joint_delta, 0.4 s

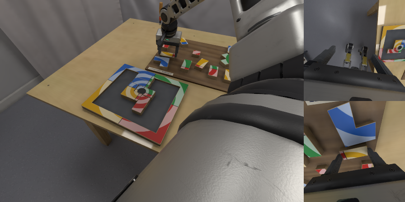R joints -58 129 10 68 121 -45 59, 477 -570 800, 12 -23 -97, 89 46 0, 78. L joints 127 33 -99 100 -57 96 -113, 388 112 1068, 0 0 -100, 0 -100 0, 110. Torso joints 324. Base. Head -46 52. Camera 93 -54 1191, 43 -45 -78, -72 -70 0

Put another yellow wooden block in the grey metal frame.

R590513459570479477550490 L500500500500500500500500 E501500
